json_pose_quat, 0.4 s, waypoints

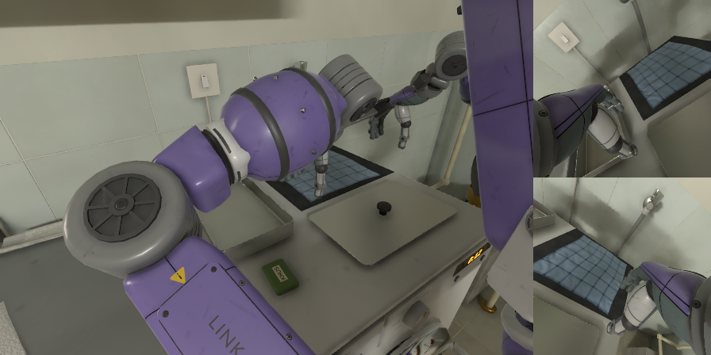R 551 -289 125, -1 0 -100, 100 -4 -1, 70, tips 15 4 124, 21 88 126, 4 89 125, -12 90 122. L 518 2 108, -1 0 -100, -100 1 1, 70, tips 15 -4 124, 21 -88 126, 4 -89 125, -12 -90 122. Base. Camera 161 283 376, 77 -42 -49, -50 -86 -5
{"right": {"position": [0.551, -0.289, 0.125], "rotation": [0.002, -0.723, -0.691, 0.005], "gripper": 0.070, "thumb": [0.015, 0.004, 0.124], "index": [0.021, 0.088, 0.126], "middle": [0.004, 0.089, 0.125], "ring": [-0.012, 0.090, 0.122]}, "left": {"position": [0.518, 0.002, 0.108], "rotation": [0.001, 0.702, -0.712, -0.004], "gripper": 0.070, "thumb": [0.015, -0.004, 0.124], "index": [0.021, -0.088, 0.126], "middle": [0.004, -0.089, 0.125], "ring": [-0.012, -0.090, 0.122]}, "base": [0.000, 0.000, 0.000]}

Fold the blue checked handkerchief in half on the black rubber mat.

{"right": {"position": [0.573, -0.290, 0.091], "rotation": [0.005, -0.722, -0.691, 0.000], "gripper": 0.042, "thumb": [0.016, 0.029, 0.122], "index": [0.021, 0.073, 0.125], "middle": [0.004, 0.078, 0.124], "ring": [-0.012, 0.077, 0.122]}, "left": {"position": [0.570, -0.062, 0.085], "rotation": [0.000, 0.707, -0.707, 0.000], "gripper": 0.042, "thumb": [0.016, -0.029, 0.122], "index": [0.021, -0.073, 0.125], "middle": [0.004, -0.078, 0.124], "ring": [-0.012, -0.077, 0.122]}}
